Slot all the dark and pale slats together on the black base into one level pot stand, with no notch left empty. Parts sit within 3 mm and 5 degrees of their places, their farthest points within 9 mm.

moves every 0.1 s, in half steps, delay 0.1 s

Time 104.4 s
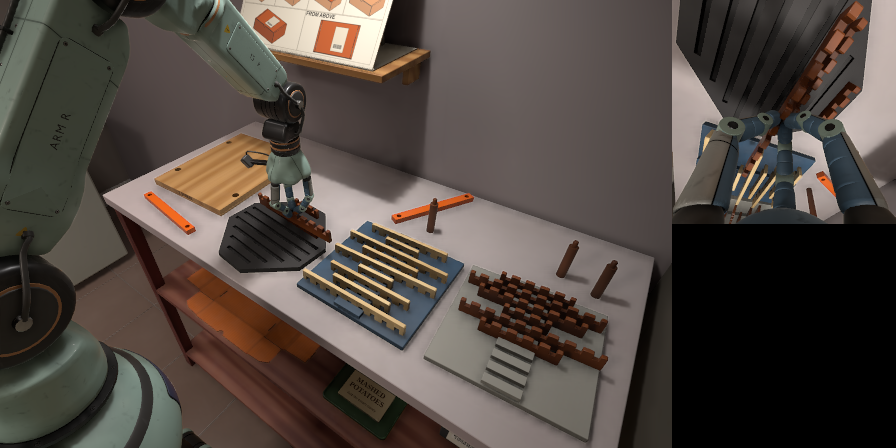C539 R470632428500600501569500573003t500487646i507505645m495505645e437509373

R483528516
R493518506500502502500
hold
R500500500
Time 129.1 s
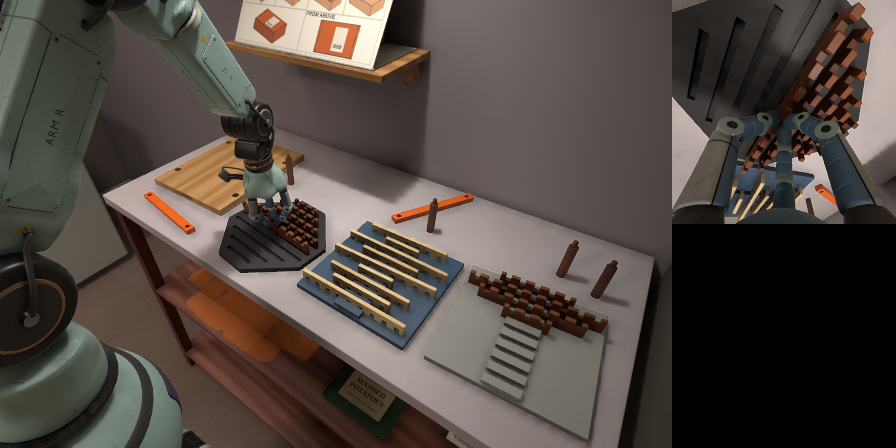C539 R459639428507599510568488572003t500487646i505504646m493504645e433508373

R500506498i490492493
R499506496
R499504496498500500500
R502504500496500503500
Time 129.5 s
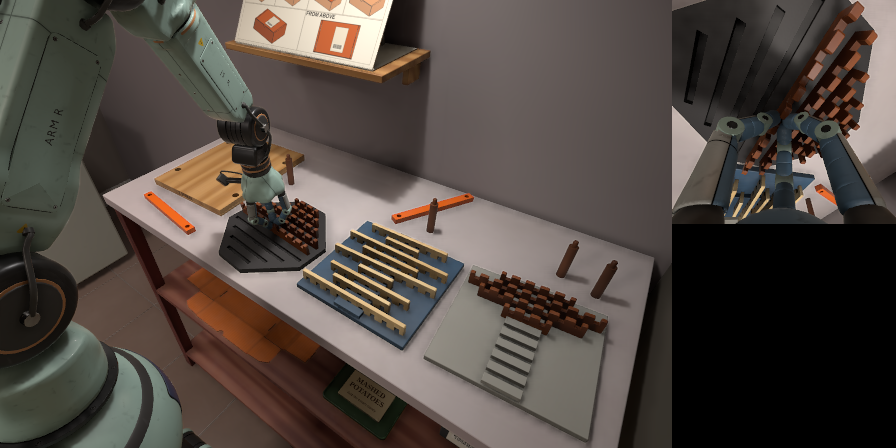C539 R459640427507599511568487572002t500487646i505504646m493504645e433508373

R505506503493498506500
R505506505489500508500
R505506505489500508500
R503506505489500508500
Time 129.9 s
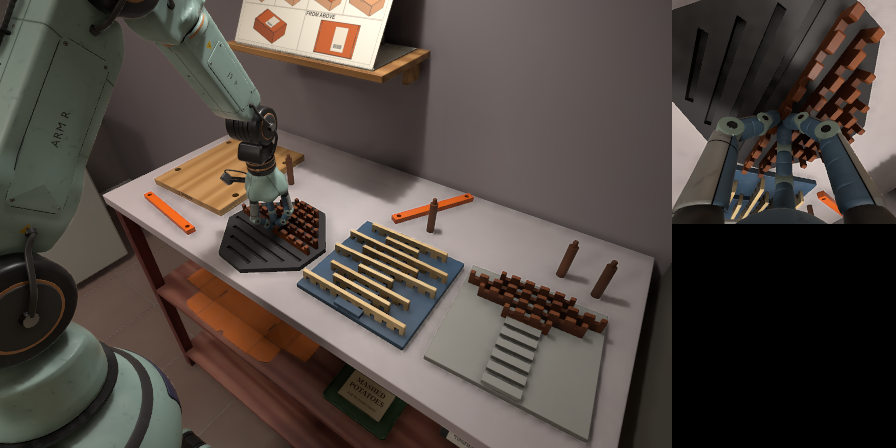C539 R460641428503600505568494573002t500487646i505504646m493504645e434510375

hold
hold
hold
R500500500t500505498i494496497m505497497
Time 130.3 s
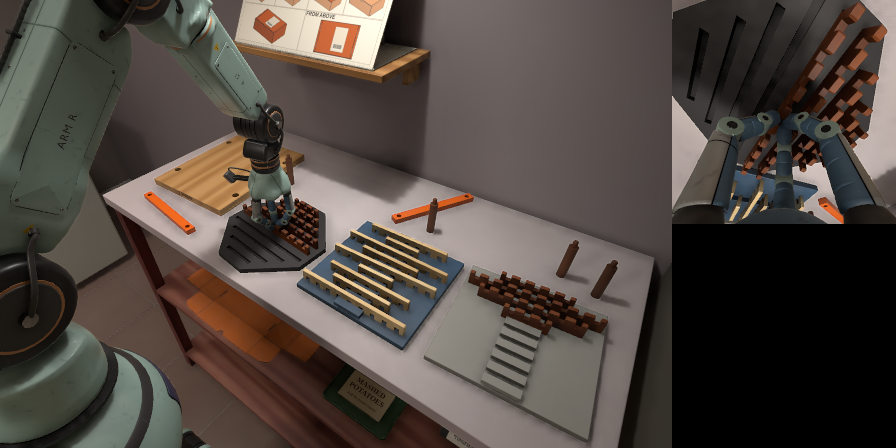C539 R460642428500600502568499573002t500487646i505504646m493504645e435512377

Rt500501500i499500500m501500500
Rt500498500i502501500m498501500
R500498500t500496500i504502500m496502500
R500488500
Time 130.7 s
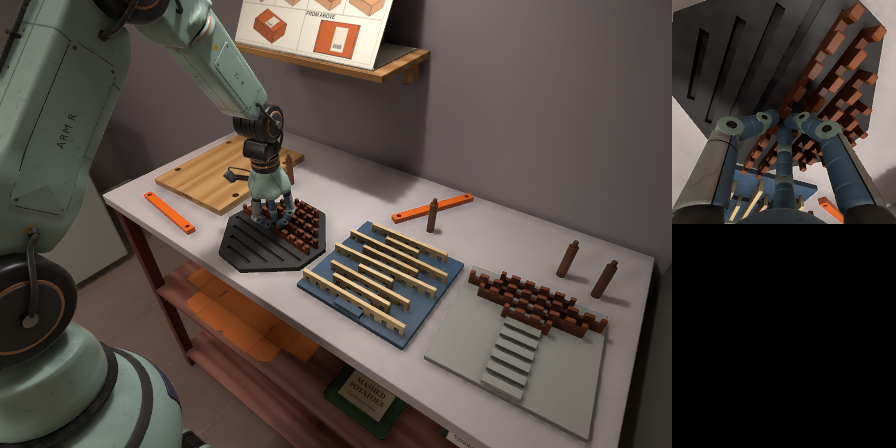C539 R460642428500600502568499573008t500484647i507506646m491506645e435512377

R504474497
R518466488t500501500i506502500m497501501
R538466478500498498500t500501500m497501501
R564476462502498498500m497501501
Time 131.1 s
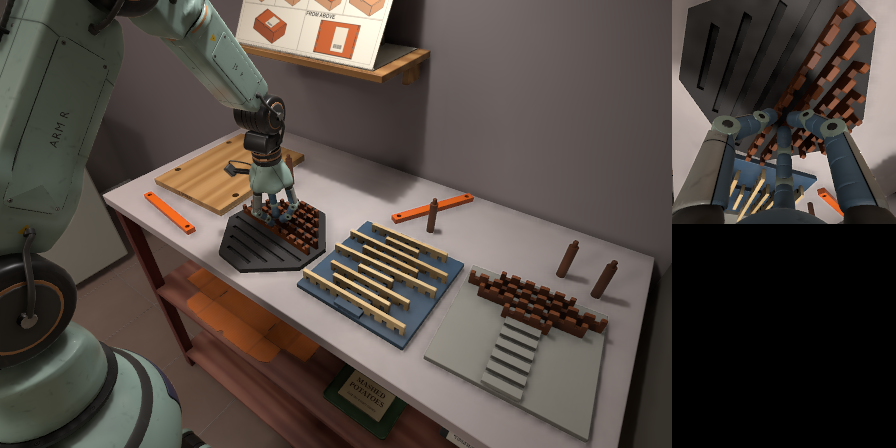C539 R464635426501600502568498573014t500483646i512508646m488507646e435508372

R584490450504496497500i503501501
R597498443504496497500m498501500
R602500440504496497500
R604498438504496497500
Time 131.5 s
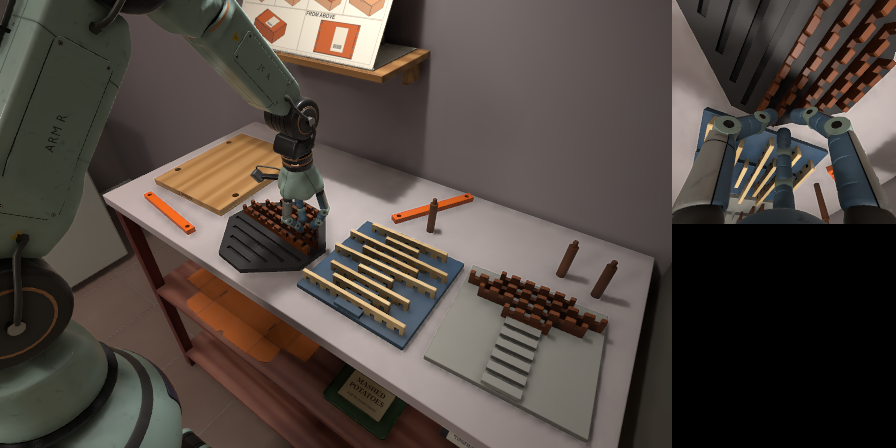C539 R485634414502600505566495575017t500483647i515508647m485508646e444508366

R607498435503496495500
R606498437
R606498437501496496500
R606498439503496495500
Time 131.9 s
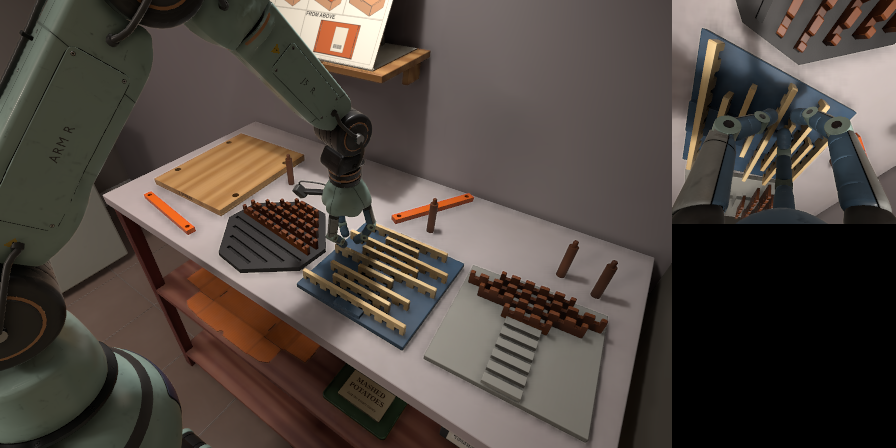C539 R508633400504600507563492577018t500483647i515508647m485508646e454510359

R608498437503496495500
R606498437503496495500
R604498438503496495500
R606498437503496495500
